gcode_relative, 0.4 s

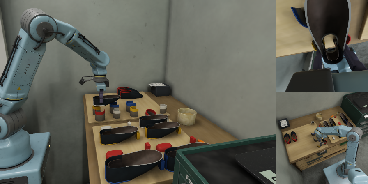R 453 140 105, 0 -1 -100, -1 -100 1, 46. Camera 357 -820 416, 29 92 -28, 96 -29 3

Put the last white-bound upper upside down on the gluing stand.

G91 G1 X1.2 Y-109.3 Z1.2 A0.4 B0.4 C0.5 S42.8
